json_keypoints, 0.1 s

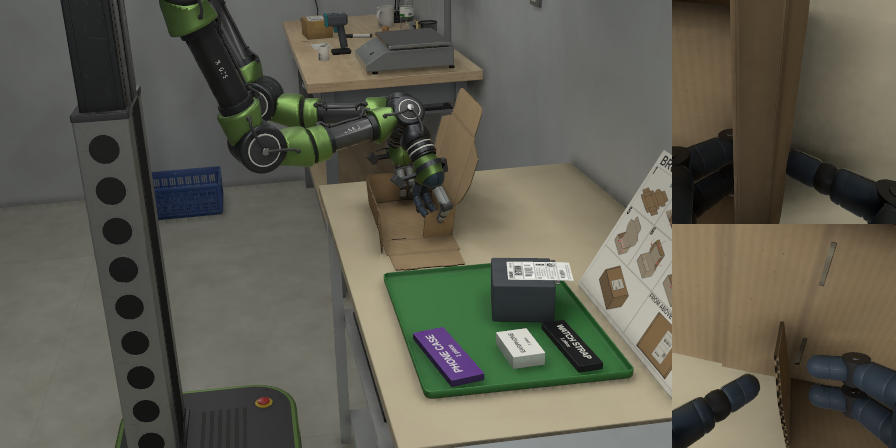R 578 -146 871, 14 0 -99, -28 96 -4, 33, tips 0 -26 130, 12 24 130, -12 24 130. L 557 109 830, 7 -14 -99, 1 99 -14, 3, tips 0 8 127, 12 -12 129, -12 -12 128. Base. Camera 210 -1882 1589, 8 92 -38, 99 -11 -5
{"right": {"points": [561.6, -145.9, 989.8, 585.3, -171.7, 872.0, 570.3, -121.1, 869.8], "thumb": [0.0, -25.7, 129.7], "index": [11.5, 24.3, 130.5], "middle": [-11.5, 24.3, 130.3]}, "left": {"points": [549.0, 125.7, 948.4, 557.2, 120.1, 828.2, 557.0, 97.2, 831.5], "thumb": [0.0, 8.1, 127.1], "index": [11.5, -11.9, 128.6], "middle": [-11.5, -12.3, 128.4]}, "base": [0.0, 0.0, 0.000]}

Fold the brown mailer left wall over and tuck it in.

{"right": {"points": [561.2, -145.7, 982.4, 585.5, -171.6, 864.7, 570.2, -120.7, 862.4], "thumb": [0.0, -25.9, 129.8], "index": [11.5, 25.0, 130.6], "middle": [-11.5, 24.5, 130.4]}, "left": {"points": [548.8, 125.8, 948.5, 557.0, 118.6, 828.6, 556.9, 98.8, 831.5], "thumb": [0.0, -6.0, 117.8], "index": [11.5, -0.8, 122.5], "middle": [-11.5, 0.6, 121.4]}}
